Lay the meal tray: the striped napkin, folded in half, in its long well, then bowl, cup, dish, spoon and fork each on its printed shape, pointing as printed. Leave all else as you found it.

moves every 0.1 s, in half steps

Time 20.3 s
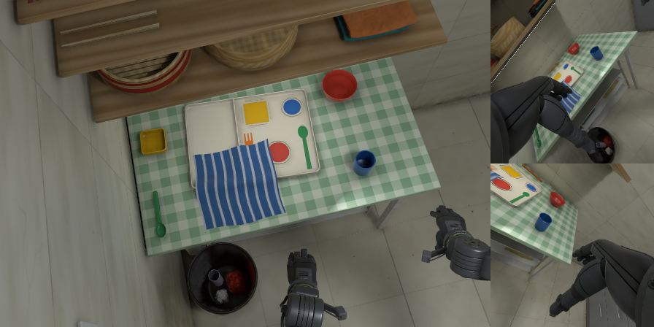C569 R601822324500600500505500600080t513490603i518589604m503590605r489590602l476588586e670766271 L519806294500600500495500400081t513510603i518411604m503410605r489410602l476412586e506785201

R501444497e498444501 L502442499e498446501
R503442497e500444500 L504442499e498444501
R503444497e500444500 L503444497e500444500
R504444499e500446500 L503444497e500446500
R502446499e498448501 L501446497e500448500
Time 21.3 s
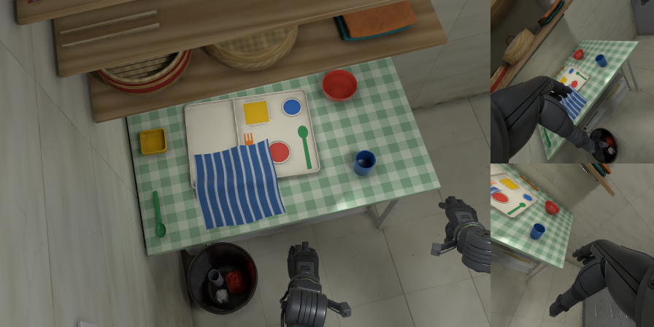C569 R601804324500600500505500600080t513490603i518589604m503590605r489590602l476588586e670746271 L519789294500600500495500400081t513510603i518411604m503410605r489410602l476412586e506766200

hold
R500498496499500503500
R489506489494502511500
R468520474480504527500
R437536449460508552500e512526530
R407540422436518579500e519542544
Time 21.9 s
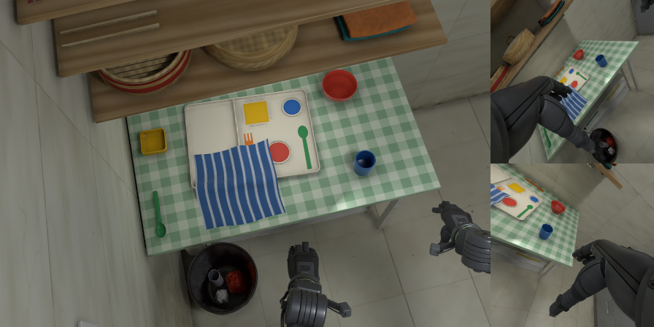C569 R596807321487599491506510599080t513490603i518589604m503590605r489590602l476588586e671749274 L519788294500600500495500400081t513510603i518411604m503410605r489410602l476412586e506766200

R379526399411530601500e528558556
R365490385382548621500e538578569
R364442394351566631500e544598575
R386390428319584635500e551618577
R423356489289598630500
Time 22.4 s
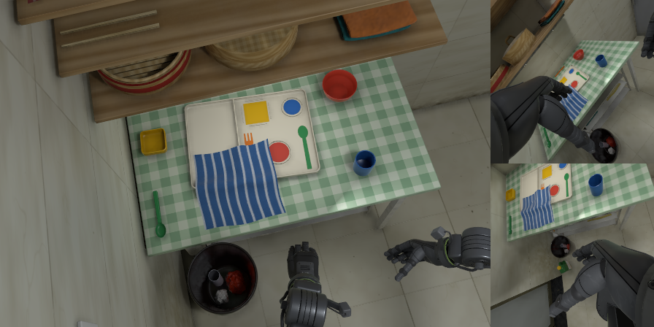C569 R567801299416526453495583555080t513490603i518589604m503590605r489590602l476588586e678764286 L519788294500600500495500400081t513510603i518411604m503410605r489410602l476412586e506766200

R476352565261606619500
R530390638239604608500
R581460687227600598500
R618546703225594588500
R635630681230586577500e556674502
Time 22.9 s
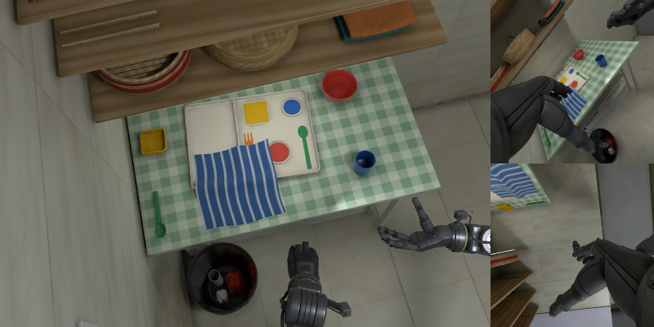C569 R572781328434463566424532443080t513490603i518589604m503590605r489590602l476588586e690794296 L519788294500600500495500400081t513510603i518411604m503410605r489410602l476412586e506766200

R640692634243580568500
R632730575265574553500e548654475
R615736515293566536500e543634466
R598718470325554519500e533614464
R579682444357542506500e525592465
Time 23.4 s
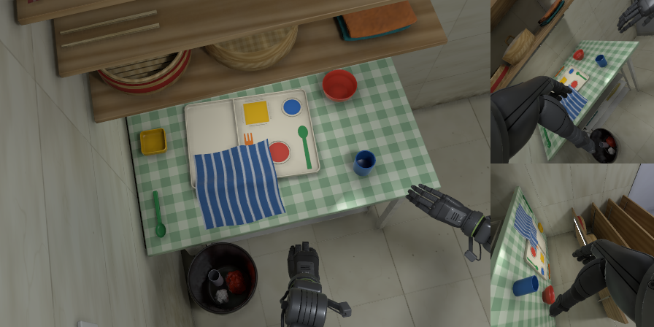C569 R598827343470574560416450520080t513490603i518589604m503590605r489590602l476588586e700824291 L519788294500600500495500400081t513510603i518411604m503410605r489410602l476412586e506766200

R561640436392528499500e517572467
R540594444426518497500e510548477
R524554463455510496500e506526487
hold
hold
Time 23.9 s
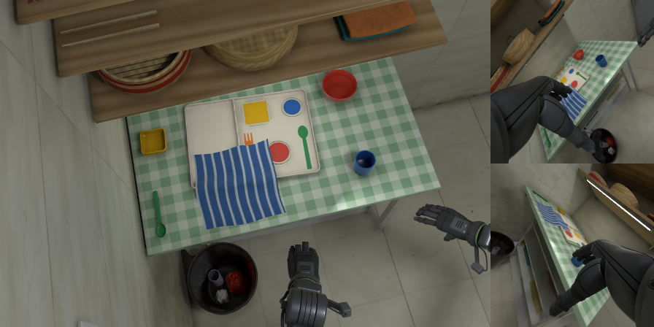C569 R606847333475595517421470553080t513490603i518589604m503590605r489590602l476588586e703834286 L519788294500600500495500400081t513510603i518411604m503410605r489410602l476412586e506766200

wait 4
R503498497
hold
hold
R503498497
hold
hold
L502500499500502500500
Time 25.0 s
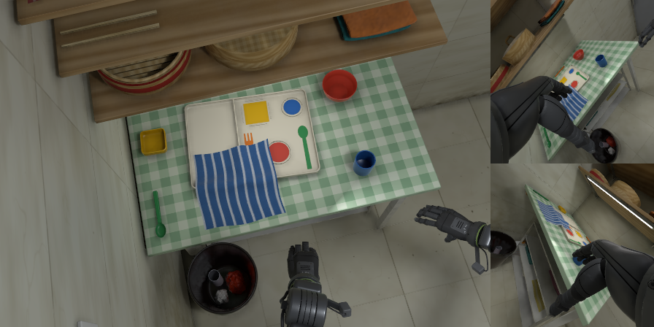C569 R607847332476596516421471554080t513490603i518589604m503590605r489590602l476588586e703834286 L519788294500600500495500400081t513510603i518411604m503410605r489410602l476412586e506766200

L501512504499508498500
L501532514499518496500
L502560527500532494500e451558540
L510588543499548492500e437582563
L527614558501564491500e429606588
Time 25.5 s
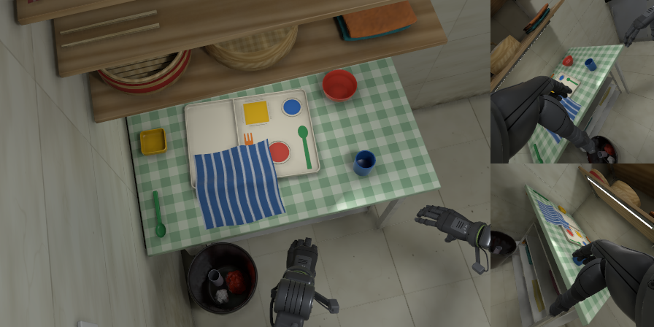C569 R607847332476596517421471554080t513490603i518589604m503590605r489590602l476588586e703834286 L520799299504600498475499403081t513510603i518411604m503410605r489410602l476412586e500773206

L553628570503576492500e434622612
L583634575506586493500e446628626
L608630574509590496500e464628639
L624618565514588497500
L628600553516580496500
